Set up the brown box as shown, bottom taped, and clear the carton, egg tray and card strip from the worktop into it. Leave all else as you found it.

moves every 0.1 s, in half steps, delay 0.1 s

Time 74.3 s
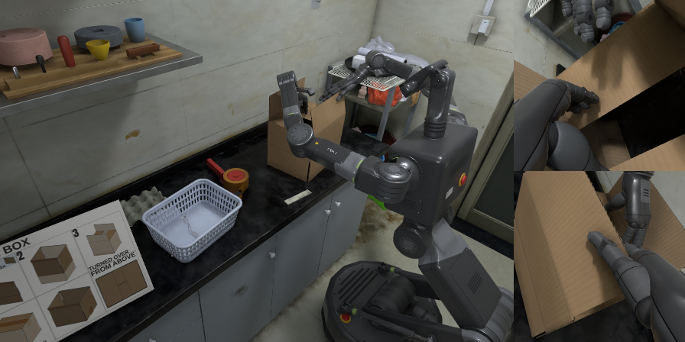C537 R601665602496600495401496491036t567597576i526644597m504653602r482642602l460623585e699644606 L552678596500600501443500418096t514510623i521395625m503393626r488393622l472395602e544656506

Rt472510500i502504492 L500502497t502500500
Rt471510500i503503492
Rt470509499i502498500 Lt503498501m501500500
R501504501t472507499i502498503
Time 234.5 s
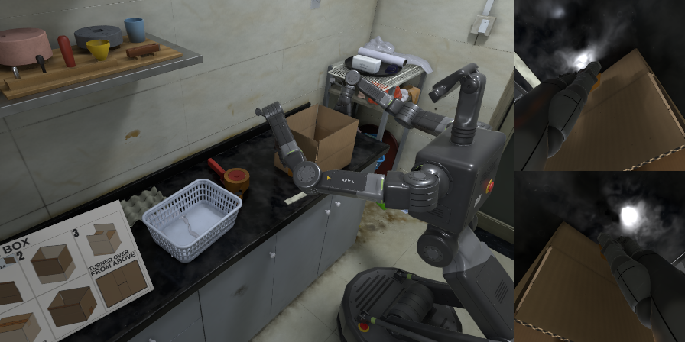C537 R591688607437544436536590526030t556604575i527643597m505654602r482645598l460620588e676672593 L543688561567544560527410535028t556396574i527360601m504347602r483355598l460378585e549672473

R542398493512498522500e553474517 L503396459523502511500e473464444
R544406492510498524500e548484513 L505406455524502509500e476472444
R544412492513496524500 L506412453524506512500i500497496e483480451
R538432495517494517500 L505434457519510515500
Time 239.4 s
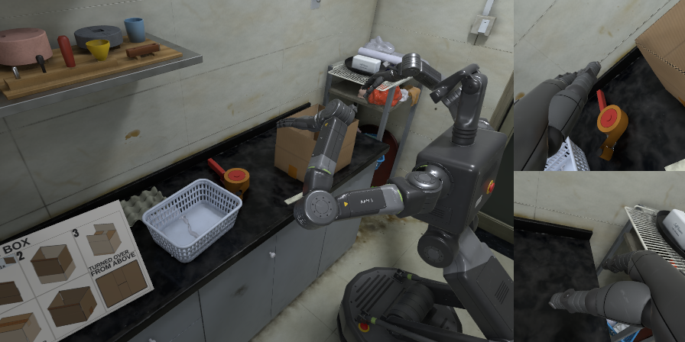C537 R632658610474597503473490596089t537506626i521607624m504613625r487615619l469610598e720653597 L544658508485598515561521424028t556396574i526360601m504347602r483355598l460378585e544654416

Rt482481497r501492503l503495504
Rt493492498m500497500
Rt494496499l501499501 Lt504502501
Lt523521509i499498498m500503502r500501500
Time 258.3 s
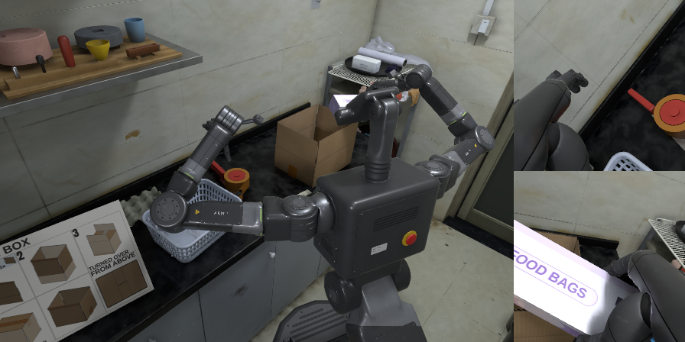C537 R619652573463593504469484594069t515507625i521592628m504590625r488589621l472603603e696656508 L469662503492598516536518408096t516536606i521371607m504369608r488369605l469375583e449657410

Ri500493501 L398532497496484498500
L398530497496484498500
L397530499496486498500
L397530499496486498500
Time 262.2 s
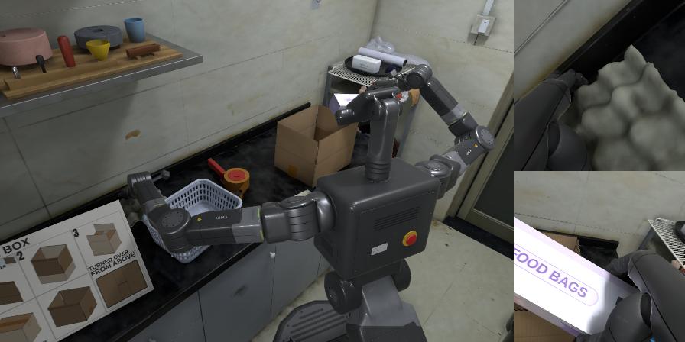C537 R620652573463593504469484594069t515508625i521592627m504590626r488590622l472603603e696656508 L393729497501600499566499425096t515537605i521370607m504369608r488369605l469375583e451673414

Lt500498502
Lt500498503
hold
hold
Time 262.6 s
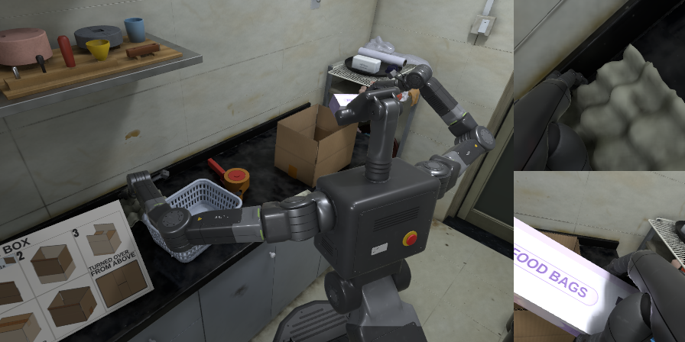C537 R620652573463593504469484594069t515508625i521592627m504590626r488590622l472603603e696656508 L393729497502600498566497425096t515537605i521370607m504369608r488369605l469375583e451673415

hold
Lt501498502
hold
hold
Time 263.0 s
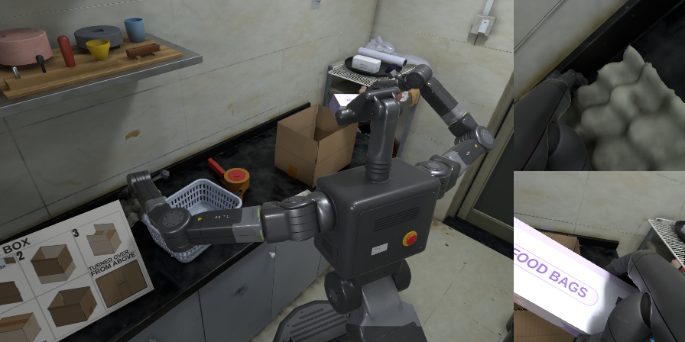C537 R620652573463593504469484594069t515508625i521592627m504590626r488590622l472603603e696656508 L393729497502600498566497425096t515537606i521370607m504369608r488369605l469375583e451673415

hold
hold
hold
hold
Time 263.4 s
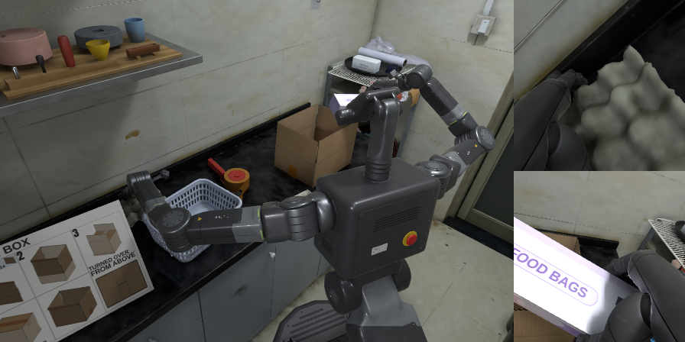C537 R620652573463593504469484594069t515508625i521592627m504590626r488590622l472603603e696656508 L393729497502600498566498425096t515537606i521370607m504369608r488369605l469375583e451673415

hold
Lt501497503
hold
hold
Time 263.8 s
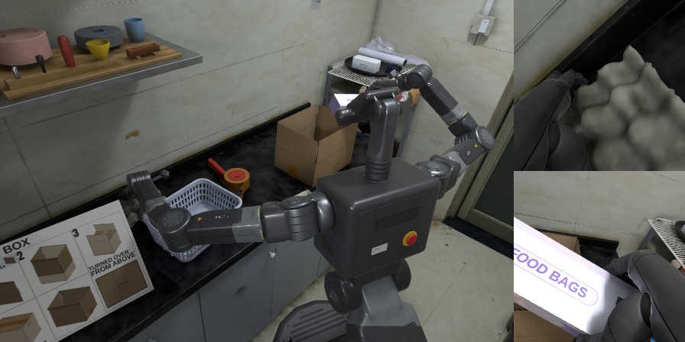C537 R620652573463593504469484594069t515508625i521592627m504590626r488590622l472603603e696656508 L393729497502600498566498425096t515537606i521370607m504369608r488369605l469375583e451673415

hold
hold
L498510499t500498501i500503503m500504503r500504503l501503503
L500504500t500499501i500505505m500505505r500506505l501504505
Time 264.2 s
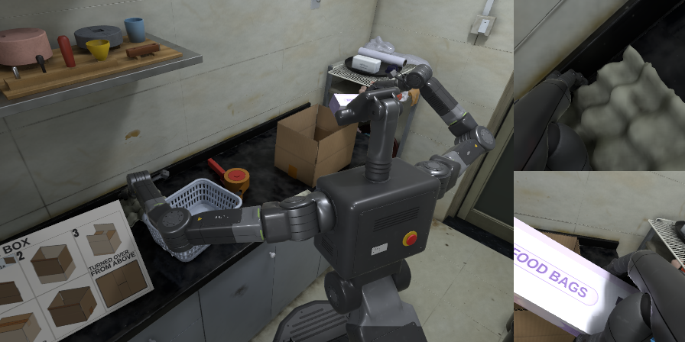C537 R620652573463593504469484594069t515508625i521592627m504590626r488590622l472603603e696656508 L393729497502600498566497425096t515537606i521370607m504370608r488369605l469375583e451673415

Li499500500m500505504l501503504
Li500499499m500505504r500505504
Rt498527497r501496500 Lr500503502l501503503
Lt500496503i500505503m500502500r500501501l501505505
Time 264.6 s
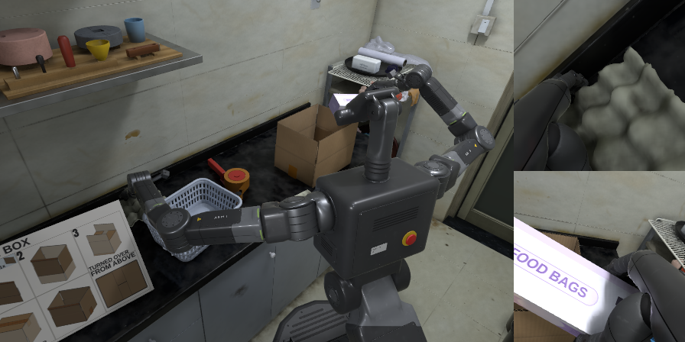C537 R619651573463593504469484594069t515508625i521592627m504590626r488590622l472603603e696656508 L393729497501600499566499425096t515537606i521371608m504375613r487375610l470379588e451673414

Lt500495504i500506504r500501501
hold
L499506497i500503502r500502501
hold
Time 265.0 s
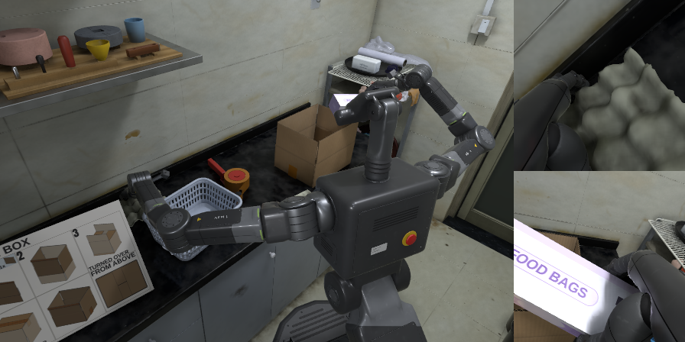C537 R619651573463593504469484594069t514508625i521592627m504590626r488590622l472603603e696656508 L393729497501600499566499425096t515536606i521373609m504375612r487375610l471383592e451673414

hold
hold
hold
hold
hold
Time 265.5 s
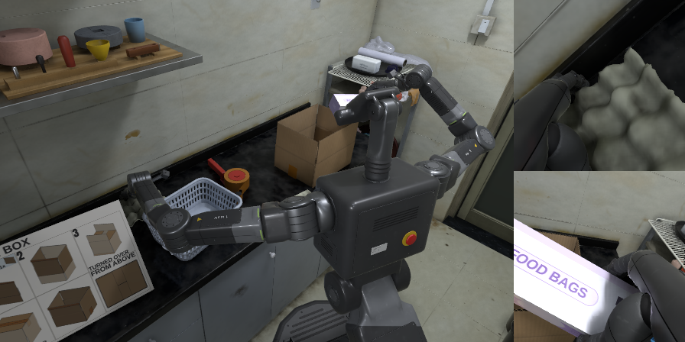C537 R619652573463593504469484594069t514508625i521592627m504590626r488590622l472603603e696656508 L393729497501600499566499425096t515536606i521373609m504375612r487375610l471383592e451673414

hold
L501496498
L499488497
Rt500527497i499494501r500496500 L498478499
L500470500m500502501
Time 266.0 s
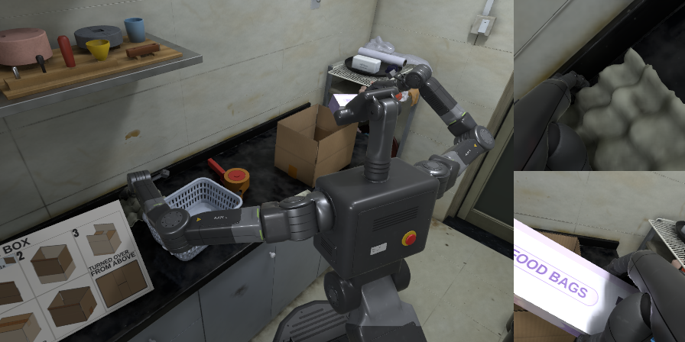C537 R619652573464593504469484594069t514508625i521592627m504590626r488590622l472603603e696656508 L392727497501600499566499425096t515534609i521375610m504376613r487376611l471383592e451672413

L500464500t500497502i500503502
L500460500t500497502m500501501r500501501
L499454502t500497502i500503502m500501501l501501501
L499454502t500498502i500501502m500503503r500505504l501504503
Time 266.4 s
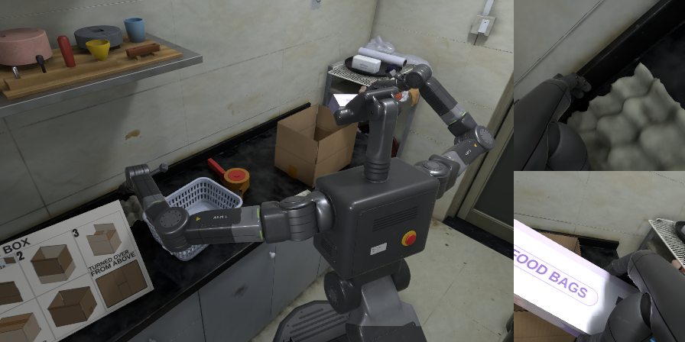C537 R619651573464593504469484594069t514508625i520592627m504590626r488590622l472603603e696656508 L392720497500600500566500425096t515530611i521377612m504377614r488377611l471383593e451671413

L500470500t500499502i500502502m500503503r500505504
Lt500499502i500502503m500503504r500506504l500504503
Lt500499501i500504503m500504503r500506504l500504504
Lt500497502i500505504m500505504r500506504l500506505
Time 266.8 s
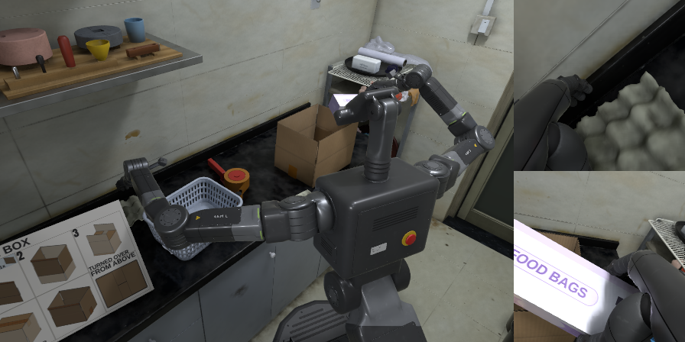C537 R619651573464593504469484594069t514508625i520592627m504590626r488590622l472603603e696656508 L392715498500600500566500425096t515528614i521380616m504381618r488384616l472388597e450669413

Lt500496503i500506504m500506504r500506503
Lt500495503i500505503m500505503r500506503l500504503
Lt500495503i500506504m500506503r500506503l500505503
Lt500495503i500505503m500506503
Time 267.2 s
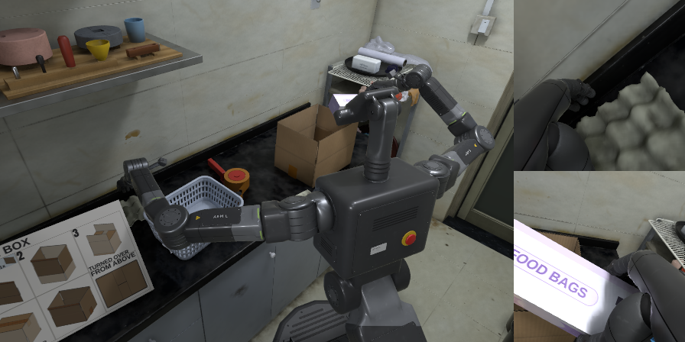C537 R619651573464593504469484594069t514508625i520592627m504590626r488590622l472603603e696656508 L392715498500600500566500425096t515522617i521387620m504388622r488392621l472395602e450669413

Lt500495503i500506504m500505503r500505501l500503502
Li500507503m500505502r500505500
Lt500494503i500506503m500505501r500505500
Lt500494503m500505500r500505500l500502501
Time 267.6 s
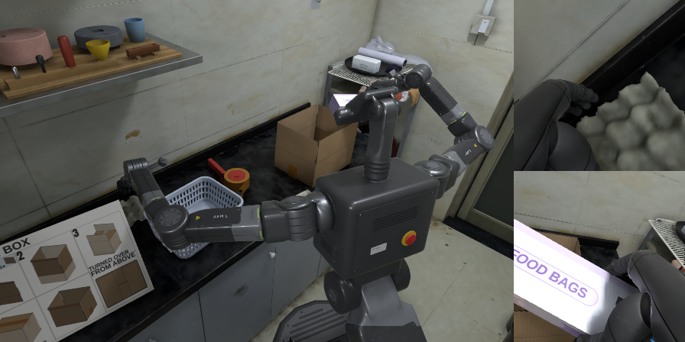C537 R619651573464593504469484594069t514508625i520592627m504590626r488590622l472603603e696656508 L392715498500600500566500425096t515517621i521395624m504395625r488398622l472398603e450669413

Li500503501m500505500r500505500l500503502
Lt500495502i500504501m500505500r500505500
Lt500496501m500505500r500505500l500502501
Lt500496501m500505500r500505500l500504502
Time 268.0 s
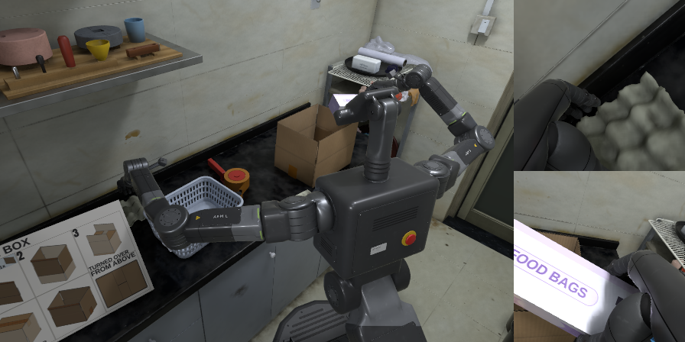C537 R619651573464593504469484594069t514508625i520592627m504590626r488590622l472603603e696656508 L392715498500600500566500425093t515510624i520403627m504401625r488404622l472402606e450669413

Lt500497501m500505500r500505500l500505502
Lt500493500m500505500r500505500l500505502
Lt500494500m500505500r500505500
Li501492498m500505500r500505500l500504502
